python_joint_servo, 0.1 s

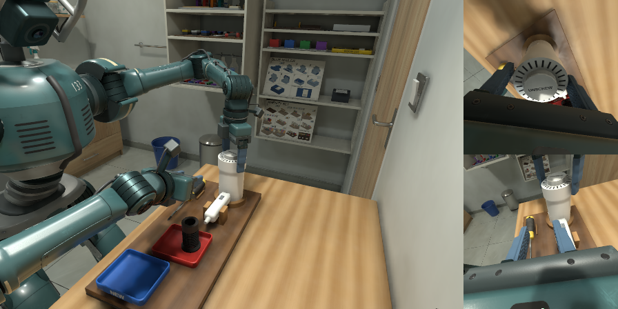R joints 72 33 -84 111 -76 25 -32, 387 104 166, -2 94 -35, 100 2 -1, 41. L joints 109 56 -107 107 101 -86 -85, 440 259 154, -1 -2 -100, 72 -69 0, 90. Torso joints 364. Base. Camera 691 -402 508, -32 84 -43, 93 37 3
right.servo_j([1.250, 0.571, -1.473, 1.946, -1.320, 0.443, -0.554])
right.gripper.move(0.041)
left.servo_j([1.907, 0.977, -1.859, 1.860, 1.770, -1.507, -1.481])
left.gripper.move(0.090)
torso.move(0.364)
base.move(0.000, 0.000, 0.000)

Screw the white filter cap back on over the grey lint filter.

left.servo_j([1.906, 0.975, -1.858, 1.859, 1.770, -1.508, -1.472])
left.gripper.move(0.066)
